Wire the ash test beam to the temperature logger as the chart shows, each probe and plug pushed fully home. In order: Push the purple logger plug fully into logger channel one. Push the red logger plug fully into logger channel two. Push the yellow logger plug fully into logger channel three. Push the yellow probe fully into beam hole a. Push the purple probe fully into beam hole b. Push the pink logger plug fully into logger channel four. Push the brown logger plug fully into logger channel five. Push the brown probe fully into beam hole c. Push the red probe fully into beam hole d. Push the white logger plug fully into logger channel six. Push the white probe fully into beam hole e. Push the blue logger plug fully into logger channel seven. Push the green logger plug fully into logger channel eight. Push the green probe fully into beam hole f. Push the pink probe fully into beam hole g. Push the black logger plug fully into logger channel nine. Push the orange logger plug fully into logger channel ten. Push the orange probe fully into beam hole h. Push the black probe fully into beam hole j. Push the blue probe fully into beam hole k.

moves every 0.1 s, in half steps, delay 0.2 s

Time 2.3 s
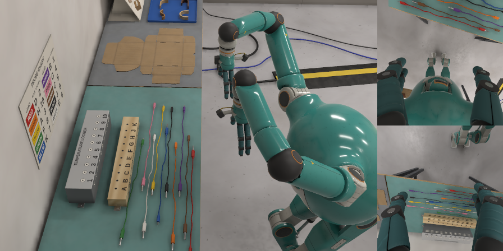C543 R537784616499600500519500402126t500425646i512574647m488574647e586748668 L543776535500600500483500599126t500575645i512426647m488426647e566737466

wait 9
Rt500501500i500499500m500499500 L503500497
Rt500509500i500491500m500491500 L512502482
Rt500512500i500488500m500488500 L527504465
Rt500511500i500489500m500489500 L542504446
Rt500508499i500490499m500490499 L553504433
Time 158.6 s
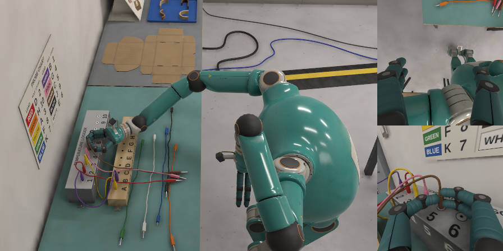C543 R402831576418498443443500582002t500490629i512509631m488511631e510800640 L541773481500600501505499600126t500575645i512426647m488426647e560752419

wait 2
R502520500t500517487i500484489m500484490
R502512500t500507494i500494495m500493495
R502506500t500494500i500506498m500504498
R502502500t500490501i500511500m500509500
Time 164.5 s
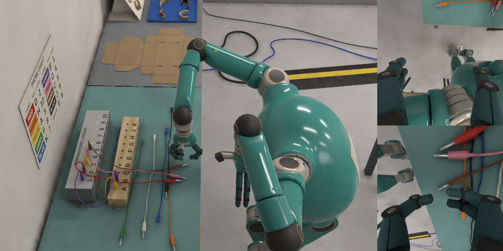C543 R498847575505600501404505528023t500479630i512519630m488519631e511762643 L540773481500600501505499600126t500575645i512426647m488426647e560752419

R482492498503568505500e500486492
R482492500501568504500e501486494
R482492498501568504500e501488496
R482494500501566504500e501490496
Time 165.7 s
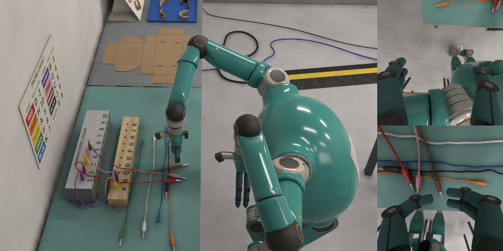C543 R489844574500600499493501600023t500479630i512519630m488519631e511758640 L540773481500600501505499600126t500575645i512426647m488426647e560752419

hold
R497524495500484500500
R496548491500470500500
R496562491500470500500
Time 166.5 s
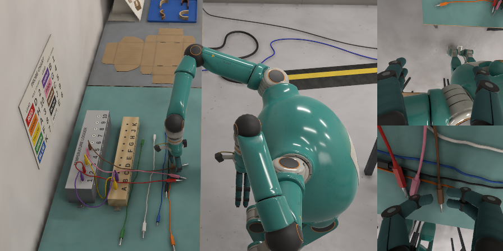C543 R488858572501600500472500596023t500479630i512519630m488519631e508767637 L540773481500600501505499600126t500575645i512426647m488426647e560752419

hold
Ri500501501
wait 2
Rt500505500i500496501m500495500
hold
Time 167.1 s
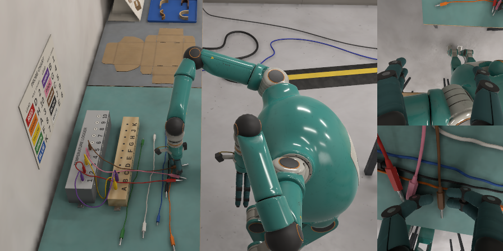C543 R488859572500600500472500596022t500479630i512519630m488519631e508768636 L540773481500600501505499600126t500575645i512426647m488426647e560752419

Rt500505500m500495500
Rt500504500i500495501m500495500
Rt500503500m500495500
Rt500503500i500495500m500495500
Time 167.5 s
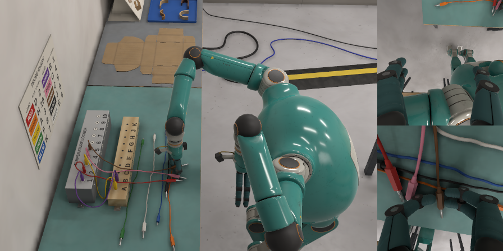C543 R488859572500600500472500596013t500485630i512515630m488514631e508768637 L540773481500600501505499600126t500575645i512426647m488426647e560752419

Rt500498500i500495500m500501500
Ri500495500
Ri500495500m500501499
Rt500505498i500498499m500496499
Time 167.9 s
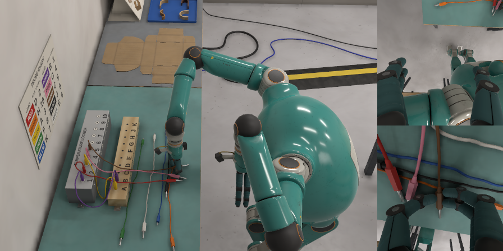C543 R488859572500600500472500596010t500484630i512511630m488512631e508768637 L540773481500600501505499600126t500575645i512426647m488426647e560752419

Rt500505498
R502502500m500496499
R502502500t500504498
hold
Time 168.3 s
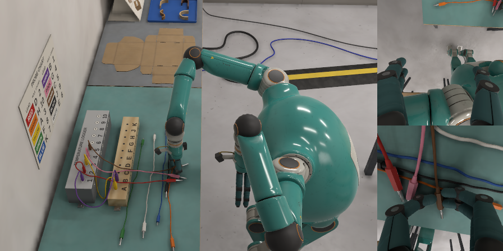C543 R488859572500600500472500596008t500485629i512510630m488511631e508768637 L540773480500600501505499600126t500575645i512426647m488426647e560752419

hold
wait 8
R500500500
R500492500e501486496
R498480500500498502500e504482501
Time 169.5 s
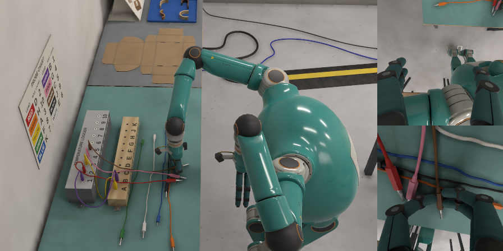C543 R488859572500600500472500596008t500486629i512510630m488511631e508768637 L540773481500600501505499600126t500575645i512426647m488426647e560752419

R492456498497494503500e509474513
R484432496493488504500t500504498i500498499m500496498
R472416487488480507500i500497499
R456408477483472510500t500505498m500495498
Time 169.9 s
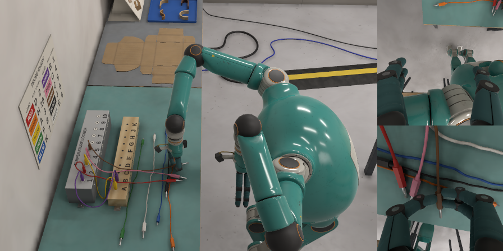C543 R487852572499600498469501595007t500486629i512510630m488511631e509763639 L540773481500600501505499600126t500575645i512426647m488426647e560752419

R439412465478466513500t500506497i500496498
R426418455473464516500m500494498
R418424449471462520500t500507496i500495497m500494497
R414428446468462523500e495508495
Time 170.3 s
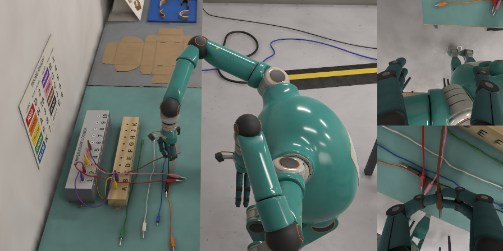C543 R476833565492598483448510585006t500487629i512510630m488510631e512759642 L540773481500600501505499600126t500575645i512426647m488426647e560752419

R412430446464462528500t500508496i500494497m500493497
R412430448463462532500
R416434449460466536500t500509495i500493497m500492496
R420436450455472541500
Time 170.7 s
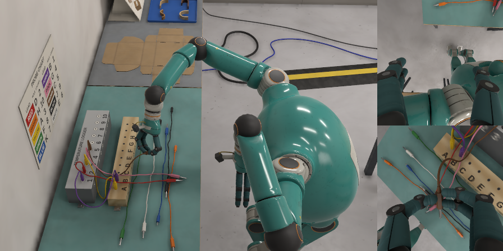C543 R457817554483588457424516563006t500487630i512510630m488510631e510763640 L540773480500600501505499600126t500575645i512426647m488426647e560752419

R425442453453482542500t500510494i500492496m500491495
R430448458452492544500
R444462470449504539500
R464482489449512533500t500511493i500491495m500490495
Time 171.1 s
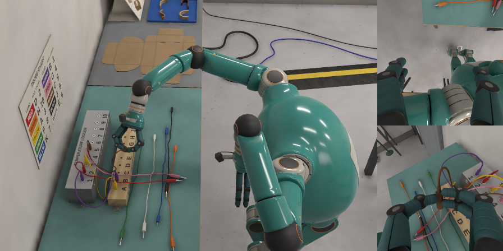C543 R440803543470562428411509544006t500487630i512510631m488510631e508774640 L540773481500600501505499600126t500575645i512426647m488426647e560752419

R495514521449518525500
R523542549450522519500t500512492i500490494m500489494
R544560564455522514500e551542580
R555568569460522511500e550520572
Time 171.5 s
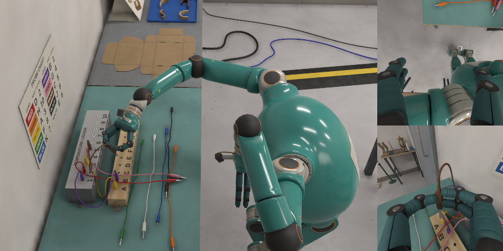C543 R433800543452524416414506551006t500487630i512510631m488510631e513790651 L540773480500600501505499600126t500575645i512426647m488426647e560752419

R557572571471526509500t500513491i500489493m500488493e544516556
R551576570482532508500
R529566552496532507500t500514490
R506558526508530508500
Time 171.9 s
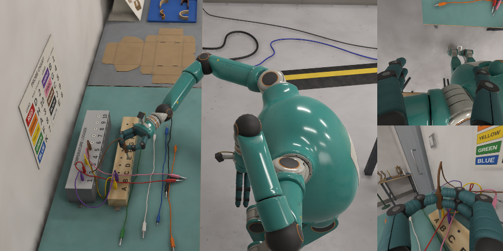C543 R444814559435499424424512564005t500487630i512510631m488510631e523793663 L540773481500600501505499600126t500575645i512426647m488426647e560752419

R477546494513526507500t500515489i500488492m500487492
R455538473515522506500
R447530463512514503500
R449524463508508502500t500517488i500487491m500486491
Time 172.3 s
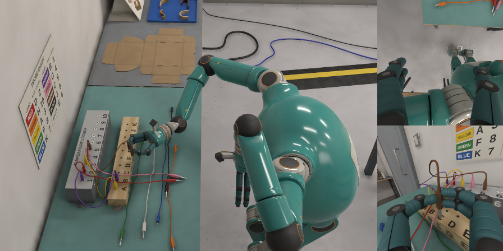C543 R443826562421498439439505579006t500487630i512510631m488510631e519797657 L540773481500600501505499600126t500575645i512426647m488426647e560752419

R461520472504504501500
R474514481
R486508490t500518487i500486491m500485490
hold
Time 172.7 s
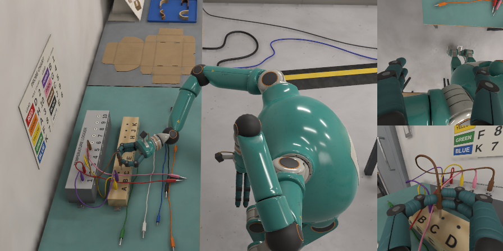C543 R433831556417500444444500583006t500487630i512510631m488510631e514801648 L540773480500600501505499600126t500575645i512426647m488426647e560752419

Rt500519486i500485490m500484490
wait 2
R498502501502500500500t500520484i500484489m500483488
R497504503504500499500
R497504503
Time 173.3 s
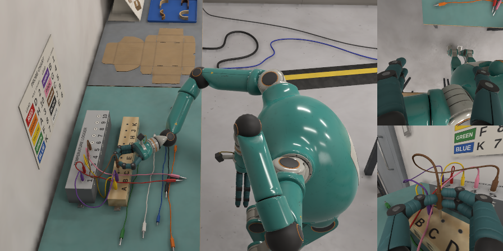C543 R432832555417500444444500583005t500487630i512510631m488510631e514801647 L540773481500600501505499600126t500575645i512426647m488426647e560752419

R497504503
R500508502
R500510500
R500514500
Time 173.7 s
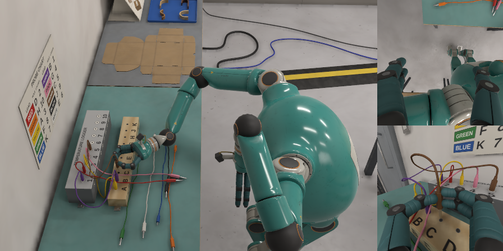C543 R431833556417502444444499583005t500487630i512510631m488510631e514801647 L540773481500600501505499600126t500575645i512426647m488426647e560752419

R500518500
R500520500
R500520500
R500522500
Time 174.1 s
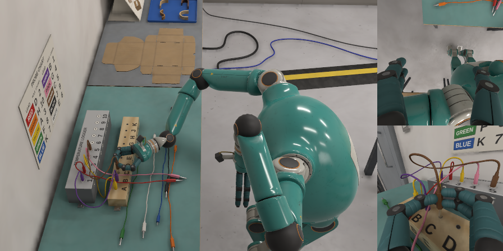C543 R431836556417502444444499583005t500487630i512510631m488510631e514804647 L540773481500600501505499600126t500575645i512426647m488426647e560752419

R502526500
R500526500
R502528500
R502532500
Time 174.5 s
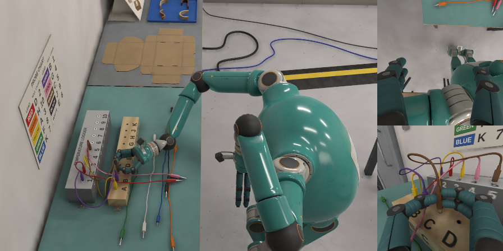C543 R431839556417501444444499583005t500488630i512510631m488510631e515806646 L540773481500600501505499600126t500575645i512426647m488426647e560752419

R502534500
R502524500
R502524500
hold
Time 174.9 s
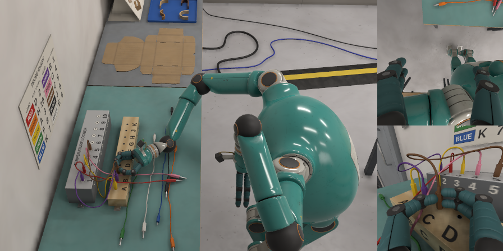C543 R431842556417500444444498583005t500488630i512510631m488510631e515808645 L540773481500600501505499600126t500575645i512426647m488426647e560752419

hold
R502516500t500516489i500487492m500486492
R502510500t500506497i500495498m500495498
R502504500t500499500i500501500m500501500
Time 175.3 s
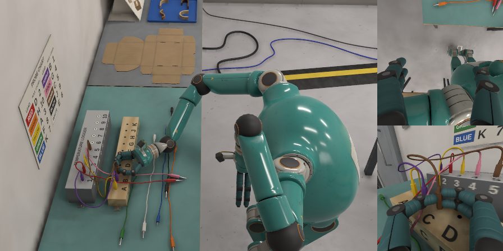C543 R431842556417501444444499583005t500488630i512510631m488510631e515808645 L540773481500600501505499600126t500575645i512426647m488426647e560752419

R500502498t500498500i500502500m500502500
R500500498t500496500i500504500m500503500
Rt500495500i500505500m500504500
Rt500493500i500509500m500509500
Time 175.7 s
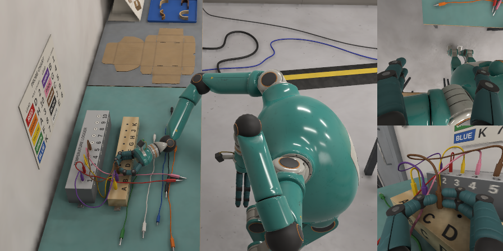C543 R431842556417502444444499583009t500486630i512512631m488512631e515807646 L540773481500600501505499600126t500575645i512426647m488426647e560752419

Rt500495500i500506500
R508498508m500505500
R521496515e505486520
R533488525500498498500t500500499
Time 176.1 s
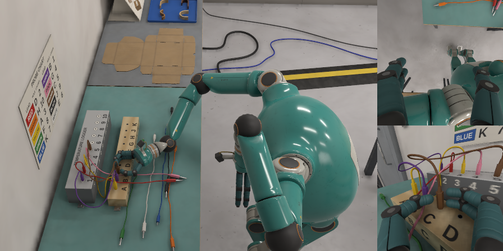C543 R432842556417502444444499583023t500479630i512519631m488519631e515807646 L540773480500600501505499600126t500575645i512426647m488426647e560752419

R544474529503492497500t500501500
R553456529508480494500
R555442526514468491500
R554432515522458487500
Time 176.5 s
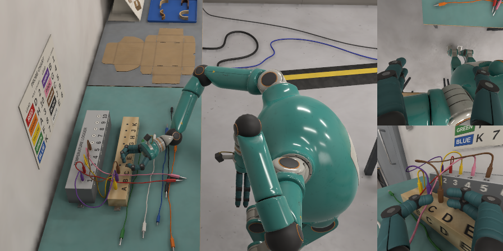C543 R441836562422506438438498578023t500480630i512519631m488519631e519799656 L540773481500600501505499600126t500575645i512426647m488426647e560752419

R552430504529450484500
R552440496535446484500
R550456496539446483500
R553474494542448479500
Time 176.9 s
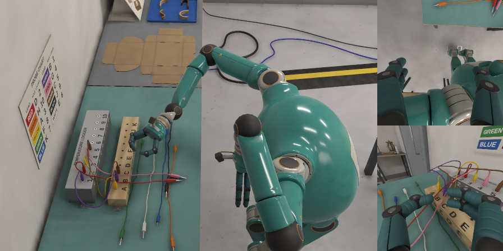C543 R454823563448527419415492552022t500480630i512519631m488519631e526783667 L540773480500600501505499600126t500575645i512426647m488426647e560752419

R560490492545452474500e479464478
R565500487548456472500e466442461
R565506485552462471500
R568508484558472475500
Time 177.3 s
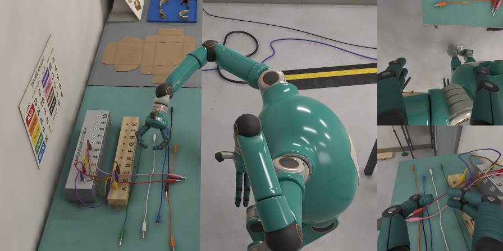C543 R467821561486560421401498517022t500480630i512519631m488519631e523777664 L540773481500600501505499600126t500575645i512426647m488426647e560752419

R567514485562480480500
R565522485565490487500
R563534486568500492500
R557550487563508495500e467450399
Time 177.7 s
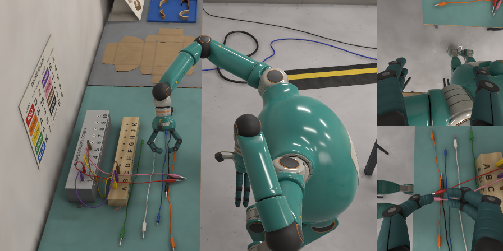C543 R483824558507589455401510504022t500480630i512519631m488519631e515763650 L540773481500600501505499600126t500575645i512426647m488426647e560752419

R548562489556514497500e471466398
R537562492541514500500
R528552494527512500500
R517530498513508499500
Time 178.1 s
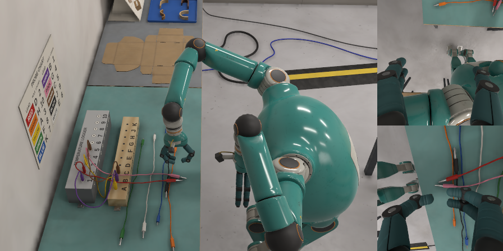C543 R493837557508599493402509516022t500480630i512519631m488519631e508756629 L540773480500600501505499600126t500575645i512426647m488426647e560752419

R506510499
hold
hold
hold
R502524500
